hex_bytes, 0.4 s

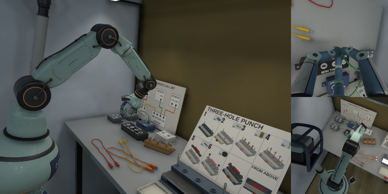R -91 410 1218, -48 86 17, -12 -25 96, 5, tips 0 -9 143, 11 4 146, -11 4 146. Base. Camera 539, 2 23 97, 100 -7 0

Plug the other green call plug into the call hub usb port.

65682574D6386D2526F338007FF80C80080080080D80F800800800800
